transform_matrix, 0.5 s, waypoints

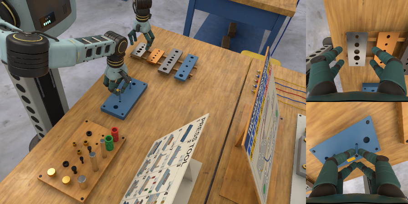R 402 -33 82, 0 0 -100, -43 -90 0, 4, tips 19 -11 131, 19 9 131, -19 6 130, -19 -6 130. L 333 315 67, 0 0 -100, 100 0 0, 66, tips 19 41 131, 19 -41 132, -19 -41 132, -19 41 131. Camera 791 -629 803, -24 62 -74, 90 43 7
right matrix: 0.905 -0.426 -0.002 0.402 -0.426 -0.905 -0.004 -0.033 0.000 0.004 -1.000 0.082; gripper: 0.004; thumb: 0.019 -0.011 0.131; index: 0.019 0.009 0.131; middle: -0.019 0.006 0.130; ring: -0.019 -0.006 0.130
left matrix: -0.002 1.000 0.001 0.333 1.000 0.002 0.003 0.315 0.003 0.001 -1.000 0.067; gripper: 0.066; thumb: 0.019 0.041 0.131; index: 0.019 -0.041 0.132; middle: -0.019 -0.041 0.132; ring: -0.019 0.041 0.131

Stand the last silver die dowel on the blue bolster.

right matrix: 0.906 -0.423 -0.005 0.402 -0.423 -0.906 0.004 -0.032 -0.006 -0.001 -1.000 0.076; gripper: 0.000; thumb: 0.019 -0.006 0.129; index: 0.019 0.002 0.128; middle: -0.019 0.000 0.128; ring: -0.019 0.000 0.128
left index: 0.019 -0.041 0.131; middle: -0.019 -0.041 0.131
